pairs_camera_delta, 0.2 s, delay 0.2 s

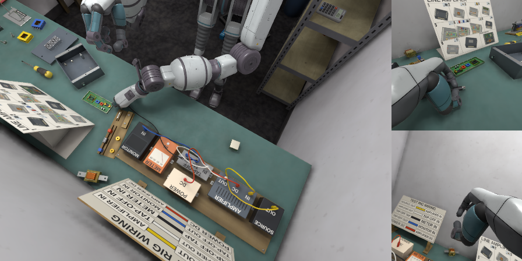R -221 -208 507, 2 88 47, -34 45 -83, 5, tips 24 40 133, 26 77 135, 9 54 93. L -354 -149 942, -37 2 93, 71 -64 30, 0, tips 24 -44 132, 28 -70 135, 9 -54 80. Base. Camera 1650, 3 -33 -94

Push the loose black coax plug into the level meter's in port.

R: position x=+0 y=+0 z=+0 grip=+1 thumb thumb_x=+0 thumb_y=+0 thumb_z=+0 index index_x=+0 index_y=+1 index_z=+0 middle middle_x=+0 middle_y=+0 middle_z=-1 | L: position x=+21 y=-5 z=-49 rotation rx=-8.8 ry=+4.2 rz=+4.7 grip=+1 thumb thumb_x=+1 thumb_y=-6 thumb_z=-2 index index_x=+1 index_y=+6 index_z=-2 middle middle_x=+0 middle_y=-1 middle_z=-2
